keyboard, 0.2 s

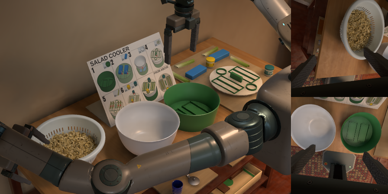R 145 789 1360, 0 100 0, 74 0 68, 128. L -338 958 957, 23 85 48, 34 -53 78, 128. Base. Camera 1172, 1 59 81, 100 -2 0

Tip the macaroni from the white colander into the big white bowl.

L> a5 r6 w15 k1 e1
